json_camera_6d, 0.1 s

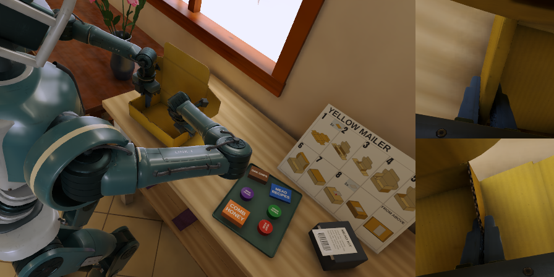R -67 -23 1035, 11 42 90, 73 57 -36, 2. L -257 -148 1111, -18 67 72, 75 56 -34, 13. Base. Camera 773, 18 -67 -71
{"right": {"position": [-0.067, -0.023, 1.035], "rotation": [0.669, -0.701, 0.246, 0.734, 0.573, -0.364], "gripper": 0.002}, "left": {"position": [-0.257, -0.148, 1.111], "rotation": [0.635, -0.476, 0.608, 0.751, 0.564, -0.343], "gripper": 0.013}, "base": [0.000, 0.000, 0.000]}

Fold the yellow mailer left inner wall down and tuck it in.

{"right": {"position": [-0.069, -0.017, 1.041], "rotation": [0.662, -0.699, 0.269, 0.742, 0.563, -0.364], "gripper": 0.000}, "left": {"position": [-0.258, -0.151, 1.110], "rotation": [0.640, -0.467, 0.610, 0.745, 0.569, -0.347], "gripper": 0.008}, "base": [0.000, 0.000, 0.000]}
